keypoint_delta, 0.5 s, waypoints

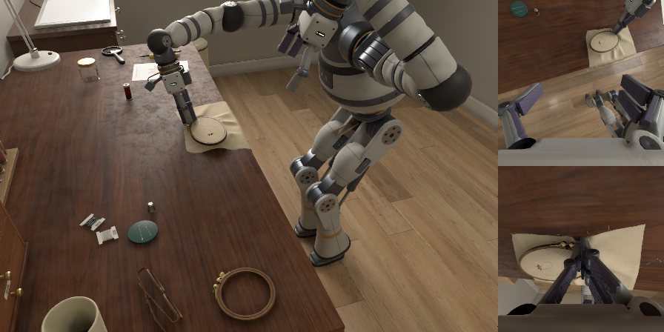R -183 604 989, 26 95 -15, -12 19 97, 0. L 84 348 762, -40 90 17, 0 -18 98, 120. Camera 627, 0 62 78, 100 0 0

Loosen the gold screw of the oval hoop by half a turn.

R507481498496500494497501503 L498500499501501501501501501
